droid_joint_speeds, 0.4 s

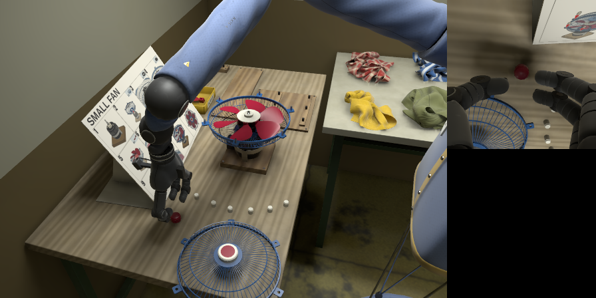R joints 113 -6 -119 85 -62 26 -94, 749 221 44, -1 -3 -100, 9 -100 2, 34, tips 0 -29 159, 15 27 160, -15 28 160. Torso joints 621. Base. Camera 316 779 782, 35 -70 -62, -91 -41 -4

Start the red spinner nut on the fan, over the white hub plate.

[-0.02, -0.02, -0.04, -0.02, 0.04, -0.01, 0.00, 0.78, 0.000, 0.000, 0.000, 0.000, 0.000, 0.000, 0.000, 0.000, 0.000, -0.002, 0.000, 0.000, 0.000]
